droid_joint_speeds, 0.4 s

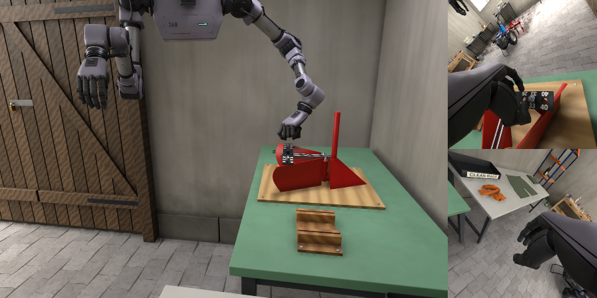R joints 8 5 124 4 -94 3, 474 -290 395, 0 0 -100, 100 0 0, 27, tips 15 26 125, 22 68 126, 5 68 125, -13 68 121, -33 69 109. L joints -37 52 102 90 -53 -91, 194 411 155, 0 0 -100, -23 97 0, 13, tips 16 -26 108, 23 -65 109, 5 -43 74, -11 -40 66, -27 -38 59. Torso joints 732. Base. Camera 1425 -64 516, -95 14 -29, 15 99 -3

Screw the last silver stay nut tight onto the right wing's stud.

[0.00, 0.00, 0.00, 0.00, 0.00, 0.00, 0.71, 0.000, 0.000, 0.000, 0.000, 0.000, 0.000, 0.000, 0.000, 0.000, 0.000, 0.000, 0.000, 0.000, 0.000, 0.000, 0.12, -0.23, -0.18, -0.14, -0.13, -0.13, 0.89, -0.002, 0.008, 0.002, -0.001, -0.006, 0.004, 0.000, 0.001, 0.002, 0.000, 0.000, 0.002, 0.000, -0.001, 0.002, 0.000, 0.000, 0.000, 0.000]
